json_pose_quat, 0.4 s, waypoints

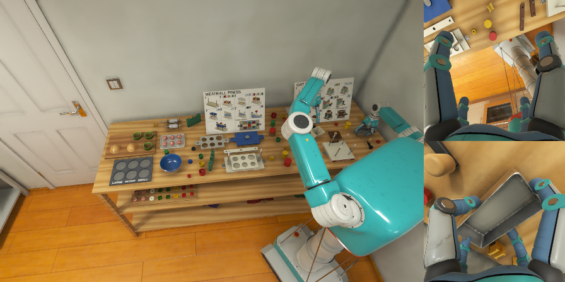R 389 -656 28, -2 -1 -100, 92 -40 -1, 57, tips 0 -35 123, 64 0 122, 0 35 123, -64 0 123. L 468 -54 418, 0 0 -100, 0 -100 0, 126, tips 0 73 123, 73 0 123, 0 -73 123, -73 0 123. Base. Camera -55 747 1211, 58 -29 -76, -49 -87 -4
{"right": {"position": [0.389, -0.656, 0.028], "rotation": [0.002, -0.836, -0.548, 0.008], "gripper": 0.057, "thumb": [0.000, -0.035, 0.123], "index": [0.064, 0.000, 0.122], "middle": [0.000, 0.035, 0.123], "ring": [-0.064, 0.000, 0.123]}, "left": {"position": [0.468, -0.054, 0.418], "rotation": [0.000, -1.000, 0.000, 0.001], "gripper": 0.126, "thumb": [0.000, 0.073, 0.123], "index": [0.073, 0.000, 0.123], "middle": [0.000, -0.073, 0.123], "ring": [-0.073, 0.000, 0.123]}, "base": [0.000, 0.000, 0.000]}

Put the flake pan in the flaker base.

{"right": {"position": [0.388, -0.641, 0.071], "rotation": [0.002, -0.804, -0.594, 0.009], "gripper": 0.039, "thumb": [0.000, -0.026, 0.120], "index": [0.046, 0.000, 0.124], "middle": [0.000, 0.021, 0.119], "ring": [-0.047, 0.000, 0.125]}}
